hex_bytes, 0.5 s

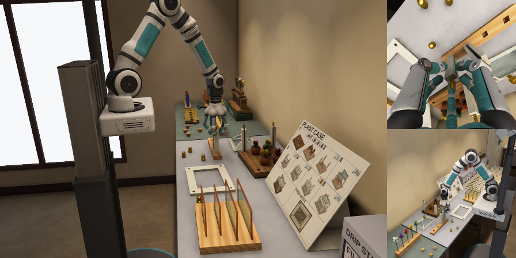R 91 469 1384, 0 100 0, 100 0 6, 37, tips 0 -27 147, 25 -8 146, 16 22 146, -15 21 146, -25 -9 146. Base. Camera 1430, -1 31 95, 100 5 0

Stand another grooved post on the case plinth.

7FA800830800800800DBE80087980979981C8037C37A980282F7BB7FF867816802800800800
